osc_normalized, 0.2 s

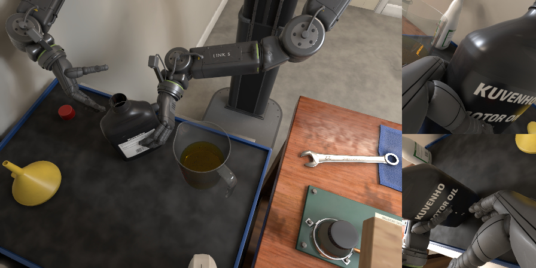R 578 -274 130, -36 89 -26, 79 14 -60, 81, tips 13 -10 103, 18 89 104, 3 90 105, -11 90 102, -24 88 86. L 638 -151 85, 75 -57 -34, -61 -80 0, 50, tips 14 -2 105, 17 -65 105, 3 -65 105, -11 -65 102, -24 -65 91. Camera 875 108 642, -45 -19 -87, -37 93 -1

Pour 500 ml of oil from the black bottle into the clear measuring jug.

[0.000, 0.000, 0.000, 0.000, 0.000, 0.000, -1.00, 0.000, 0.000, 0.000, 0.000, 0.000, 0.000, 0.000, 0.000, 0.000, 0.000, 0.000, 0.000, 0.000, 0.000, 0.000, 0.005, -0.002, -0.008, 0.000, 0.000, 0.000, 0.12, 0.000, 0.000, 0.000, 0.000, 0.000, 0.000, 0.000, 0.000, 0.000, 0.000, 0.000, 0.000, 0.000, 0.000, 0.000]
